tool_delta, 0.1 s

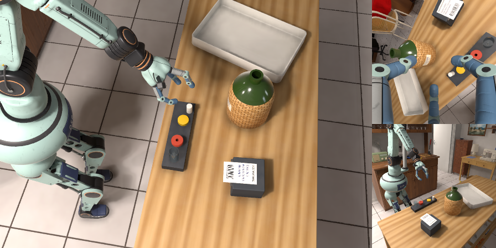R -15 1071 725, 66 74 -10, -74 67 9, 68, tips 0 -42 147, 36 21 146, -36 21 146. Base. Camera 1381, 0 87 49, 100 0 0

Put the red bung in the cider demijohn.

R483533528493506516501t500500500i500500500m500500500 B500500500
